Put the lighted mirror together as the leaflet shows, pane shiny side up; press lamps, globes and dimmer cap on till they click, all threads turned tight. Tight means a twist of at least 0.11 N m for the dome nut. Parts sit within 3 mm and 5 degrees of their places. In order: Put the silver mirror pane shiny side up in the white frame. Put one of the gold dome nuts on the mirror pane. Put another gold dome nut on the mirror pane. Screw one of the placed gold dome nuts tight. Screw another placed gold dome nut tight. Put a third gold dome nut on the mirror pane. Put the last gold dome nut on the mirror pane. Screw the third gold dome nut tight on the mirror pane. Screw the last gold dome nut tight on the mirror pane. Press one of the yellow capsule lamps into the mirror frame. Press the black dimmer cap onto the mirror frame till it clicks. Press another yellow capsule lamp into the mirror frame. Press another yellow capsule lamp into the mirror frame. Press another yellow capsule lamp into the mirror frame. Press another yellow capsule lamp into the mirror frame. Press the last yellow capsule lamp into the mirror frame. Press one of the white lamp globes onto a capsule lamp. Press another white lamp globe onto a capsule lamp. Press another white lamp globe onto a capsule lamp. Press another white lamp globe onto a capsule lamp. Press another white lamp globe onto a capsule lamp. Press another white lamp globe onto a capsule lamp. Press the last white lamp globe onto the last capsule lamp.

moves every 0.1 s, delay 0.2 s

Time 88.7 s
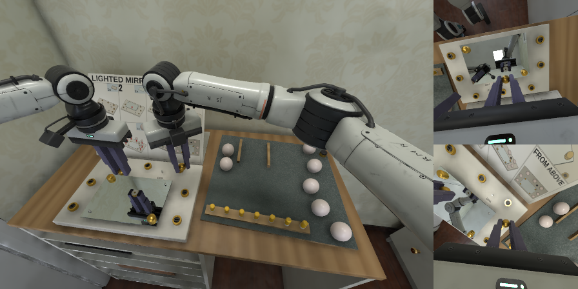C544 R474607333500600501589500545021e545545311 L431607330500600500401500515021e388534268 E489544

hold
R498500499500497500500 L498500497500496500500
R496499499500494500500 L495499493500491500500
R494499498500491500500 L491499490500487500500
R492499497500488500500 L489499488500484500500
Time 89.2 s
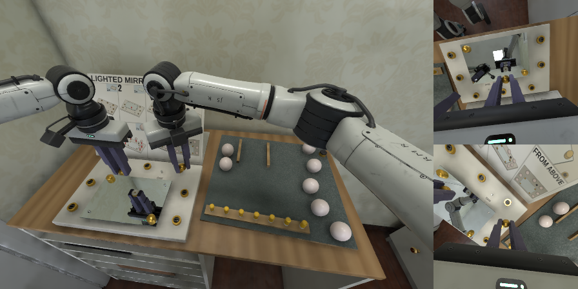C544 R473607333500600500588500548021e544545310 L430607329500600500401500510021e387534267 E489544

R491499497500486500500 L489499486499483500500
R490499497500486500500 L488499486499482500500
R490499497500486500500 L488499486500482500500
R491499496500486500500 L488499486500482500500
R491499496501486501500 L489499487499482500500
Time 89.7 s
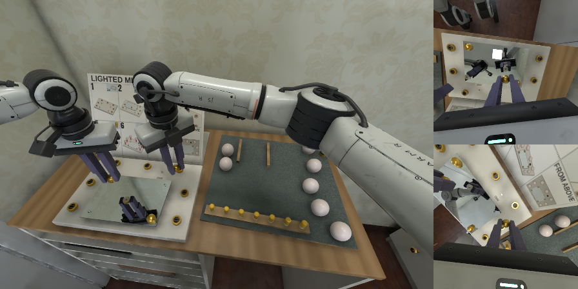C544 R469606332500600500574500568021e540544309 L424606322500600500402500479021e380534260 E489544

R492499497501485501500 L489499487499482500500e491498487
R492500498500485500500 L489499486500483500500e491496486
R492501498499486500500 L489499486500483500500
R493502497500486500500 L489500487500482500500
R494502498500486500500 L490501489500482500500
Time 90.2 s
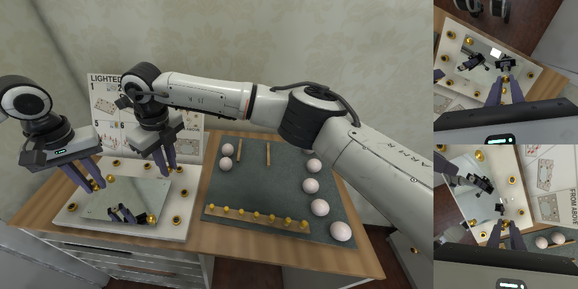C544 R464606330500600500552500586021e536543308 L418605314499600500415500447021e375533252 E489544

R495503498500487500500 L492502491499482500500
R494505498500488500500 L494504492499484500500
R493514497500493500500 L493513491500489500500
R492522497 L491522490500494500500
R495522498 L494525493
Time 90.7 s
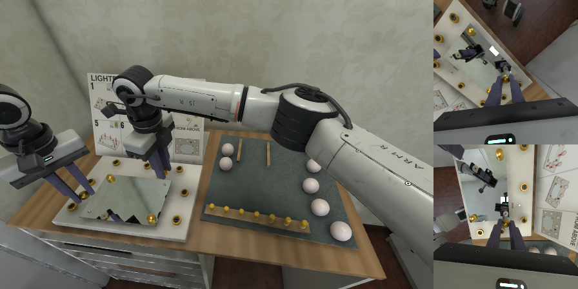C544 R461607329500600500531500595021e533543307 L414606309499600500435499424021e372533247 E489544

R499517499 L498522498
R500509500 L500513500501500500500
hold
R500500500
hold
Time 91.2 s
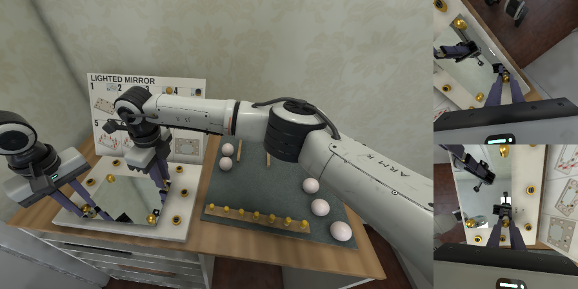C544 R459617328500600500529500596021e531548306 L411617306500600500440500420021e371538244 E489544

hold
hold
R501503500 L499503501
R501506500 L499506501499500500500
R501508500 L500507501e501498503
R501507501 L500506500
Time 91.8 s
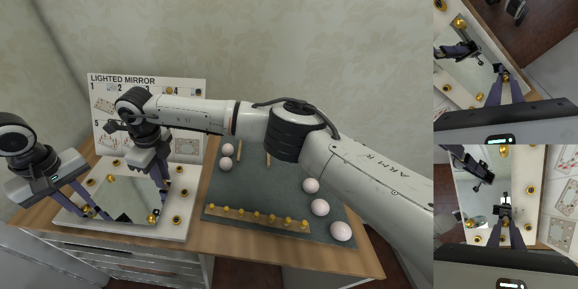C544 R459618328500600500529500596021e531549306 L411618307500600500439500420021e371538245 E489544

R500504500
hold
hold
hold
R499502499500496500500 L500502500500497500500
R500502499500479500500 L500502500500482500500
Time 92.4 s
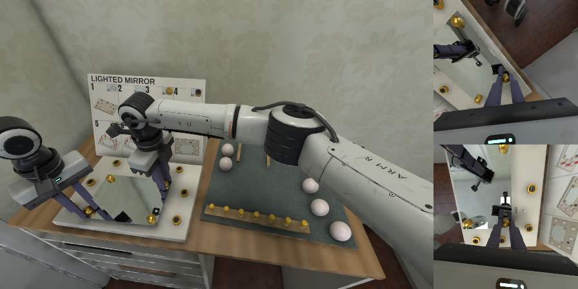C544 R459620328500600500529500596021e531550306 L411620307500600499439499420021e371538245 E489544

R500502499499461500500 L500502500501470500500
R499502499499452500500 L500502500501477500500
R499502499500451500500
R499501498500450500500
R500501498499450500500
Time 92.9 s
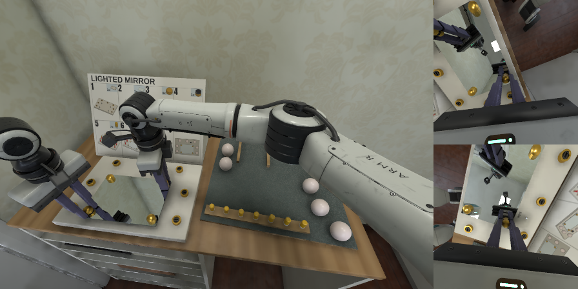C544 R459620328500600500472500596021e531548306 L411620307500600500466500406021e371538245 E489544

R500501498499450499500
R500501498500451499500
R500500498500451500500
R501500499499454500500
R501500500499471499500
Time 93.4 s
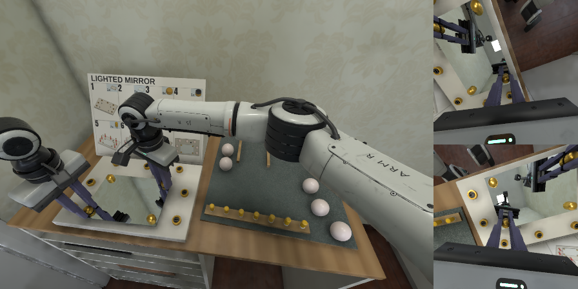C544 R459620328500600501407499536021e531547306 L411620307500600500467500406021e371538245 E489544

R501500500500490499500
hold
R501500500500499500500
hold
hold
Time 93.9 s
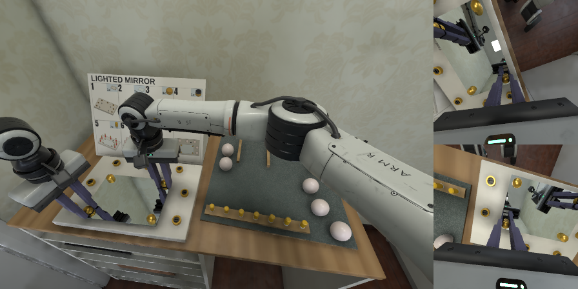C544 R459620328500600500400500502021e531547306 L411620307500600500467500406021e371538245 E489544

R501500500500522500500 L500502500500520500500
R501500500500543500500 L500502500500542500500
R501500500500550500500 L500502500500550500500e500497501
R501500500500551500500 L500502500500550500500
R501500500499551500500 L500502500500550500500
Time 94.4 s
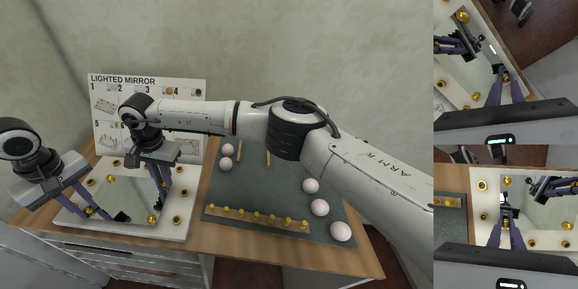C544 R459620328500600500409500541021e531547306 L411620307500600500432500426021e371538245 E489544

R502500499499551500500e501506500 L500502500500551500500
R502500499500551500500 L500502500500551500500
R502500499500551499500 L500502500500551500500
R502500499499552499500 L500502500500551500500e500498501
R502500499499552500500 L500502500500550500500
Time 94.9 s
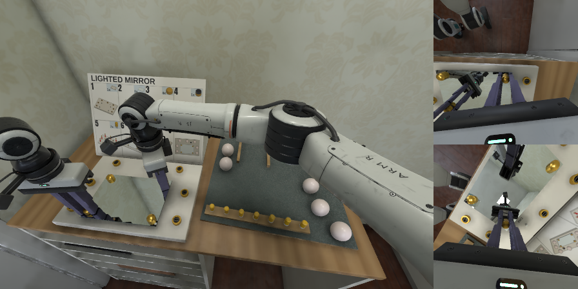C544 R459620328499600500480499598021e531549306 L411620307500600500401500513021e371538245 E489544

R502500499499551499500 L499502500500550501500
R502500498499551499500 L499502500500551501500
R502500498499551499500 L499502500500551500500
R502500498499551500500 L499502500500551500500e500498501
R502500498499551500500 L499502500500551500500
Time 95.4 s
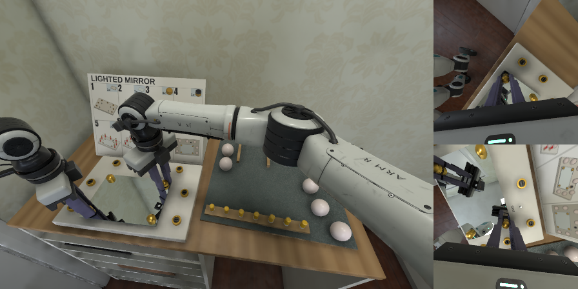C544 R459620328499600501570500572021e531550306 L411620307500600500454500589021e371538245 E489544

R502500498499551499500 L499502501501550500500
R501500498499551499500 L499501501501550500500
R501500497499551500500 L499501501501551501500e500498501
R501500497499551500500e499506499 L499501501501551500500
R501500498499551500500 L500501501501551500500
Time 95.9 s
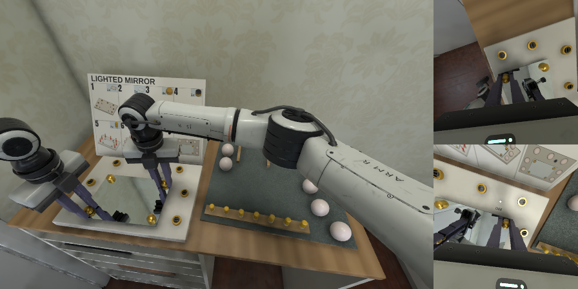C544 R459620328500600501599501485021e531552305 L411620306500600500546500589021e371537245 E489544

R501500498499551500500 L499501501501550500500
R500500498499551500500 L500501501501550500500e500499501
R500500498499551500500 L500501501501551500500
R500500498499548500500 L500501501501548500500
R500500498499530500500 L500501501500529500500
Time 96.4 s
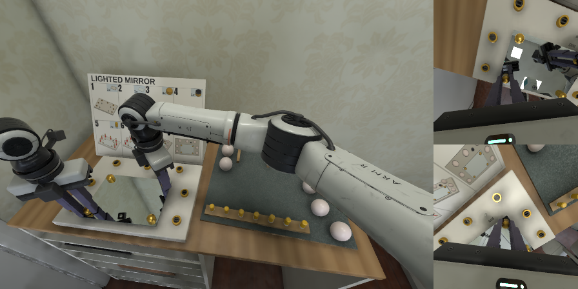C544 R459621328500600501544501410021e531555305 L411620306500600500599500513021e371537245 E489544

R500500498499511500500 L500501501500510500500
hold
hold
R500500498499501500510 L500501501501501500510
R500500498499501500508 L500500501501501500508
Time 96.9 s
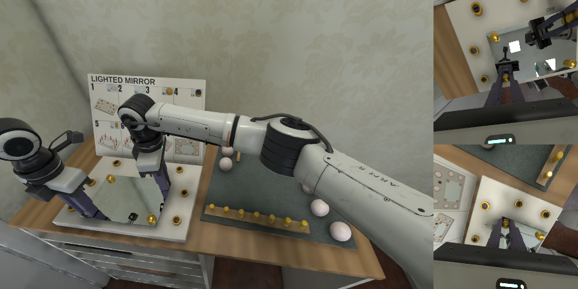C544 R459621328500600501510501400021e530555304 L411620306500600499598500478021e371538245 E489544

hold
hold
hold
hold
hold
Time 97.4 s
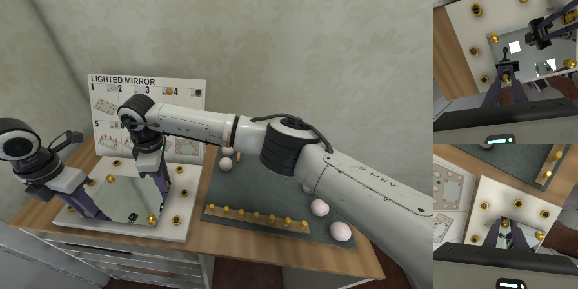C544 R459621328500600500509500400029e530555304 L411620307500600500597500477029e371538245 E489544

hold
R500500500500477500500 L500500500500477500500e499499501
R500500501500455500500 L500500500500455500500
R500500501500448501500 L500500500500448500500e500499501
R500500500500448501500 L500500500500447500500
R500500500500447500500 L500500500500447500500
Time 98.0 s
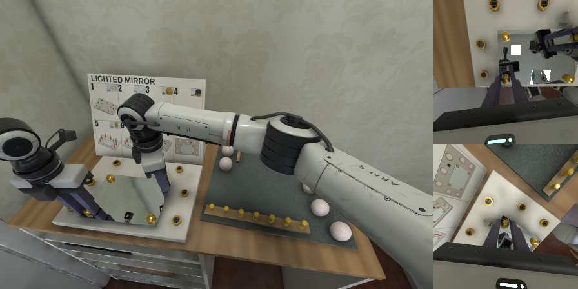C544 R459620328500600500550500414029e531554305 L411620307500600500598500521029e371537245 E489544

R500500500500447500500 L500500500500448500500e499500500
R499500500500448500500 L500500500500448500500
R500500500500448500500 L500500500500447500500
R500500500500447500500 L500500500500447500500e500499501
R500500500500447500500 L500500500500448500500
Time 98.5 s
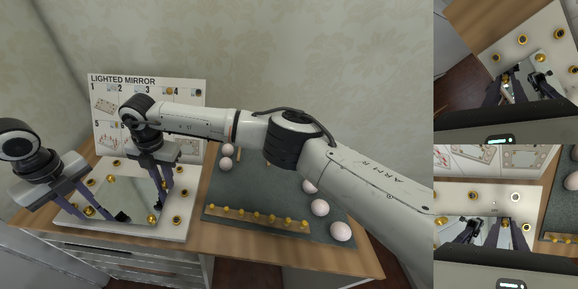C544 R459620328500600500600500496029e531551305 L411620307500600501535500594029e371538245 E489544

R500500500500447500500 L500500500500448500500
R500500500500448500500 L500501500500447500500
R500500500500448500500 L500500500500447500500e500499501
R500500500499447500500 L500500500500448500500
R500500500499447500500 L500500500500448499500
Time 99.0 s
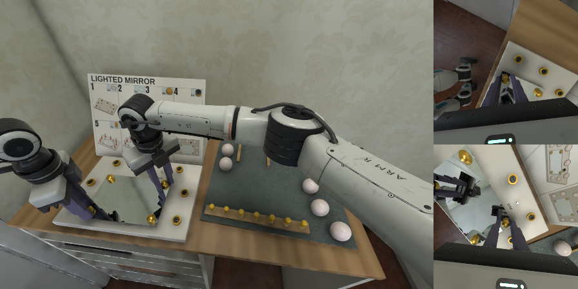C544 R459621328500600500564499577029e531550306 L411620307499600500447499585029e371538245 E489544

R500500500500448501500 L500500500500447499500e500498501
R500500500500448500500 L500500500500447500500
R500500500500447500500 L501500500500448500500
R499500500500447500500 L500501499500448500500
R500500500500448500500 L500500500500447500500
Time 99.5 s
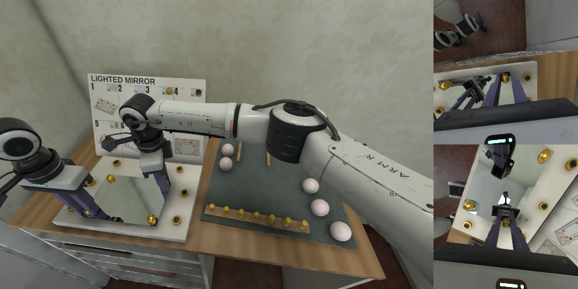C544 R459620328500600500460500592029e531548306 L411620307499600500400500490029e371538245 E489544

R500500500500448500500 L500499500500447500500e500498501
R500500500500447500500 L500500500500447500500
R500499500500447500500 L500500500500448499500
R500499500500448500500 L500500500500448499500
R500500500500448500500 L500500500500447500500e500500500
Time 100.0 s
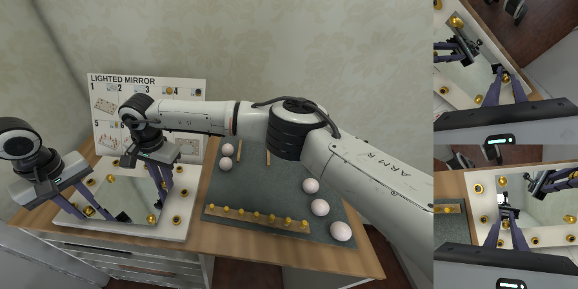C544 R459620328500600500401500514029e531547306 L411620307500600500455500410029e371538245 E489544

R500501500500447499500 L500500500500447500500
R500501500500447499500 L500500500500448500500
R500500500500451500500 L500500500500451500500e500500500
R500499500500470500500 L500500500500470500500
R500500500500490500500 L501500500500490500500
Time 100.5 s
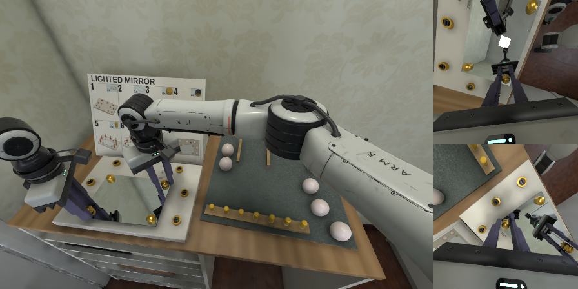C544 R459621328500600500435500424029e531546306 L411620307500600500551500414029e371539245 E489544

R500500500
R500500500500500500483 L500500500500500500483
hold
hold
hold
hold
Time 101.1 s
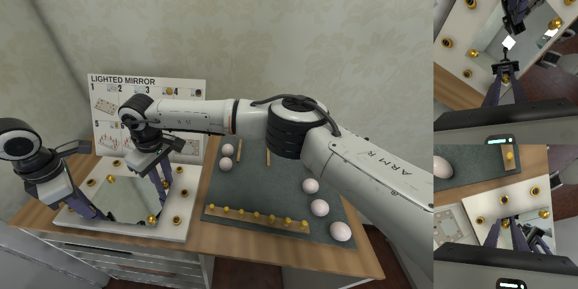C544 R459621328500600500449500414029e531546306 L411620307500600500566500425029e371539245 E489544

hold
hold
hold
R500500499500523500500e500504500 L500500500500523500500
R500500499500545500500 L500500500500545500500
R500500500500552500500 L500500500500552500500e500497501
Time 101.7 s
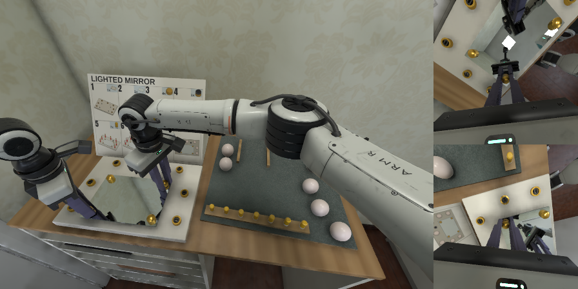C544 R459620328500600500437500422021e531546306 L411620307500600500554499416020e371539245 E489544

R500500500500552500500 L500500500500552500500
R500500500500553500500 L500500500500553500500
R500500500500553500500 L499500500500553500500
R501500500500552500500 L499500500500552500500e500497501
R501500500500552500500 L499500501500552500500
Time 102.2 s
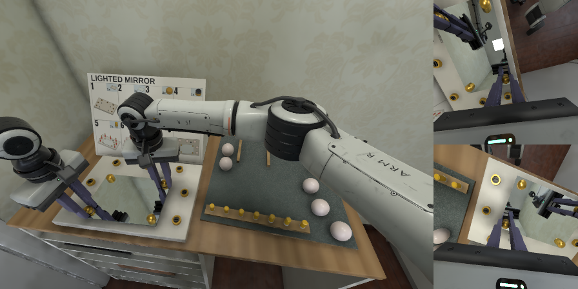C544 R459620328500600500400500501021e531547306 L411620306500600500468500405020e371538245 E489544

R501500500500553500500 L500500501500553500500
R502500500500553500500 L499500501500553500500
R502500500500553500500 L499500501501553500500e500497501
R502500500500553500500 L499500501501552500500
R502500499500553499500e500505499 L500500501501552500500
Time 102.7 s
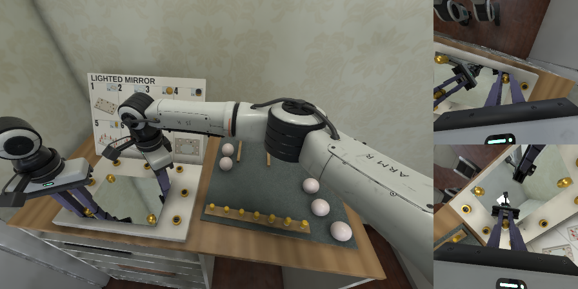C544 R459620328499600500456500590021e531548306 L411620306500600499401500487020e371538245 E489544

R502500499500552499500 L500500501500553500500
R502500499500552500500 L500500501500553500500
R503500498499553500500 L500500501501552500500
R502500498499553499500 L500500501501552500500e499497500
R502500498499552499500 L500500501501553500500
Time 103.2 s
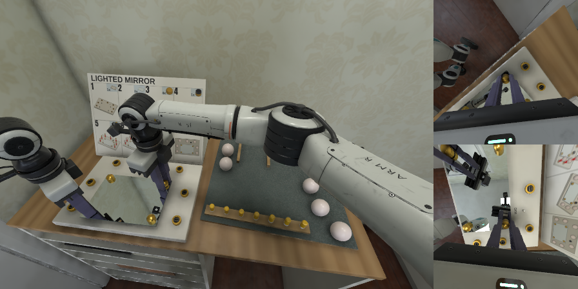C544 R459620328499600501553500585021e532550306 L411620306500600500436500577020e371538245 E489544

R502500498499552499500 L500500501501553500500
R502500497499553499500 L500500501500553500500
R502500497499553500500 L500500501500552500500
R501500497499552500500 L500500501501552500500e499498500
R501500497499552500500 L500500501501553500500
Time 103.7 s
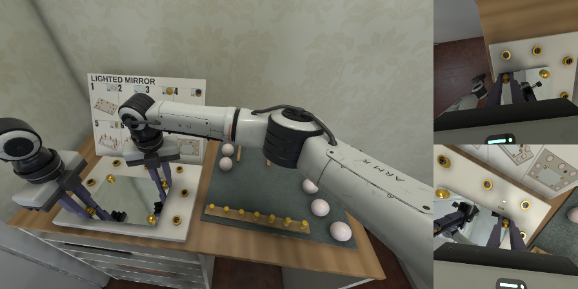C544 R459620328500600501600500500021e531551305 L411620306500600500531500595020e371538245 E489544

R501500497499553500500 L500500501500553500500
R501500497499553500500e499508498 L500500501500553500500e500498500
R500500497499552500500 L500500500500552499500
R500500498499552500500 L500500500501552499500
R500500498499549500510 L500500500501549500510
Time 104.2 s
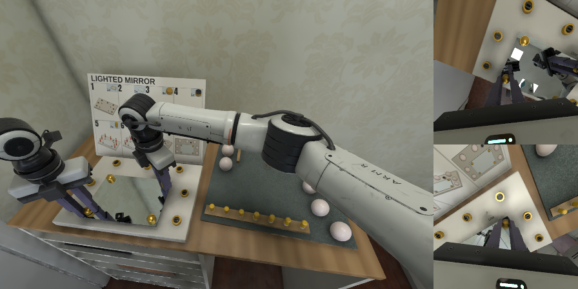C544 R459621328500600501553501415021e531554305 L411620306500600500597500524020e371537245 E489544

R500500498499530500508 L500500500500531500508
R500500498499510500500
hold
hold
L500500500
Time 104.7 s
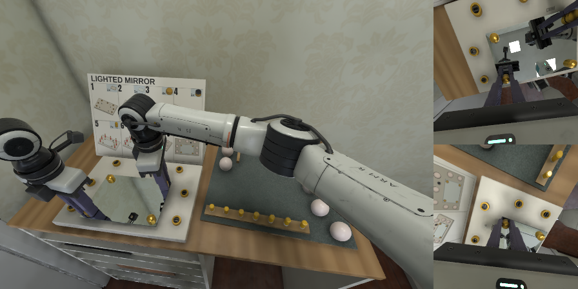C544 R459621328500600501508501400021e531556304 L411620307500600500597500477029e371538245 E489544

hold
hold
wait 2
R500500501500478500500 L500500500500478500500e499498500
R500500501500455500500 L500500500500456500500
R500500500500448500500 L500500500500448500500
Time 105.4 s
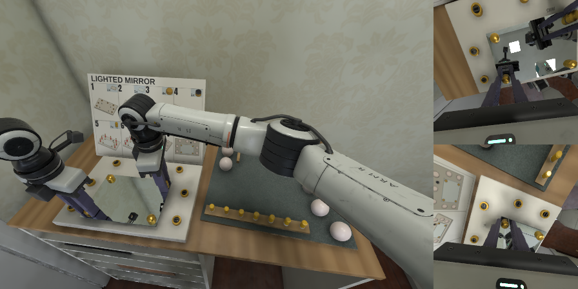C544 R459621328500600500514500401029e530555304 L411620307500600500598500482029e371537245 E489544

R500500499500448501500 L500500500500447500500e499499500
R500500500500447501500 L500500500500447500500
R500500500500447500500 L500500500500448500500
R499500500500447500500 L500500500500448500500e499499500
R499500500500447500500 L500500500500447500500
